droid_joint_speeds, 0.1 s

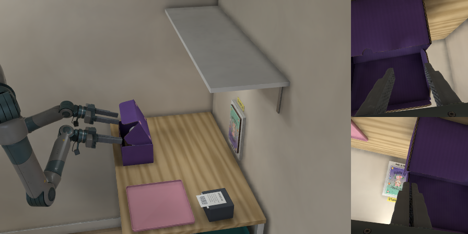R joints 7 5 -49 110 -59 -78 60, 583 -75 1011, 91 -31 -27, 30 95 -6, 3. L joints 4 15 -23 116 4 -43 11, 647 105 1025, 89 -33 -31, 35 94 2, 58. Torso joints 901. Base. Camera -89 -1737 2200, 44 74 -51, 86 -51 0

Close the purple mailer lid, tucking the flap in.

[0.13, 0.44, -0.10, 0.44, 0.71, -0.11, -0.97, 0.95, 0.60, 0.27, -0.54, 0.38, 0.43, -1.02, -0.48, 0.53, 0.005, 0.000, 0.000, 0.00]
